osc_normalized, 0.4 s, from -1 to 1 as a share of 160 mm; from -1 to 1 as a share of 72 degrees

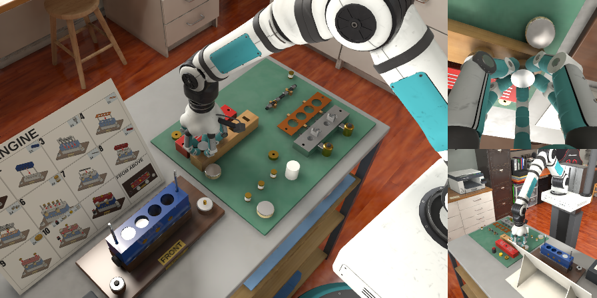R 614 156 74, 0 0 -100, 50 86 0, 25, tips 0 -20 146, 20 -6 147, 12 17 147, -12 17 146, -19 -6 147. Base. Camera 43 588 951, 47 -41 -78, -65 -76 1

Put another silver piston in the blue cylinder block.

[-0.001, -0.002, 0.030, 0.000, 0.000, 0.000, 0.87, 0.000, -0.004, 0.006, 0.008, -0.005, 0.005, 0.008, 0.008, 0.007, -0.002, 0.006, 0.004, -0.008, -0.005, 0.006, 0.000, 0.000, 0.000]
